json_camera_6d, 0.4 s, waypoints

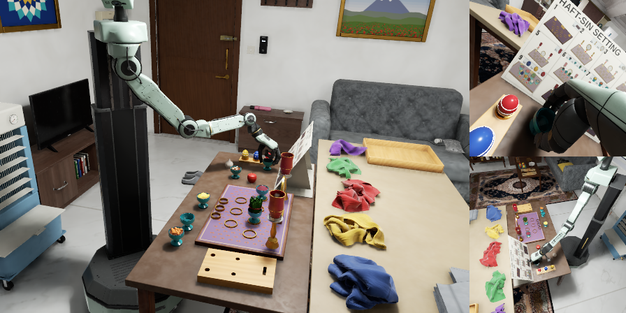R 186 25 2040, -4 92 38, 96 14 -22, 53, tips 20 18 149, 31 90 150, 8 90 150, -13 49 71. Base. Camera 1642, 5 -92 -39
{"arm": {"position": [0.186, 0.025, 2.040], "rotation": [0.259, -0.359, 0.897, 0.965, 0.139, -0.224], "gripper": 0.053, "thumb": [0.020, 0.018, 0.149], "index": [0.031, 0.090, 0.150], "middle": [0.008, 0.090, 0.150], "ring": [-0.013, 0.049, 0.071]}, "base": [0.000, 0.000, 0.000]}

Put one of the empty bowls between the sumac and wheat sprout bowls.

{"arm": {"position": [0.171, -0.008, 1.986], "rotation": [0.260, -0.359, 0.897, 0.965, 0.140, -0.224], "gripper": 0.038, "thumb": [0.020, 0.034, 0.147], "index": [0.030, 0.081, 0.149], "middle": [0.007, 0.082, 0.148], "ring": [-0.013, 0.051, 0.068]}, "base": [0.000, 0.000, 0.000]}
